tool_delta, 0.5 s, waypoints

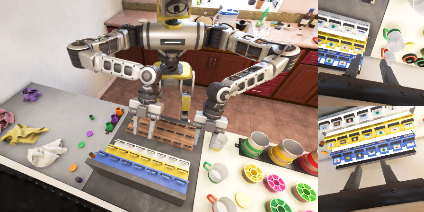R -73 461 265, -18 84 -51, 95 0 -32, 46. L 155 528 252, -16 87 -47, 95 0 -32, 46. Base. Camera 714, -2 76 65, 100 3 0

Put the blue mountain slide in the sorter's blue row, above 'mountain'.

done
